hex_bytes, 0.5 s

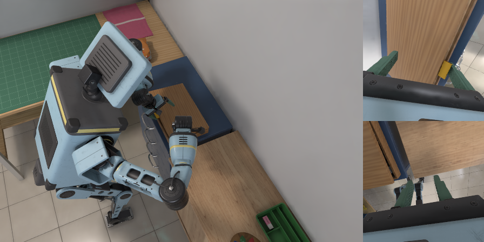R 22 1290 718, 0 100 1, 41 0 -91, 46. L -78 1344 972, 49 84 22, -76 54 -36, 110. Base. Camera 1445, 1 83 56, 100 -1 0

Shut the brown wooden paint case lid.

80080080080080080095C7FE8B38DA800800800000800800800
